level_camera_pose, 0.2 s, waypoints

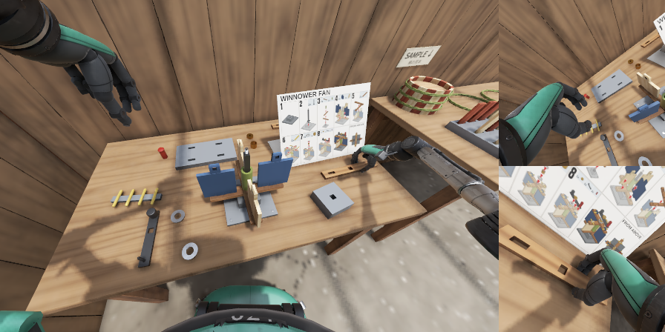R 477 546 477, 0 100 0, -27 0 96, 30, tips 15 23 124, 24 68 126, 6 68 125, -10 41 61, -21 40 56. L -220 160 272, 0 100 3, 22 3 -97, 29, tips 15 -25 125, 24 -69 125, 7 -69 125, -10 -40 66, -21 -39 60. Base. Head 1 42. Camera 561, 0 75 66, 100 0 0
R619637369500600500473500596030t500500500i500500500m500500500r500500500l500500500 L445540318500600503522503403029t500500500i500500500m500500500r500500500l500500500 B500500500 E500500

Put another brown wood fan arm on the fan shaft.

R619637369500600500473500596015t503532488i497482494m499484493r500500497l500500499 Li500501500l500500499
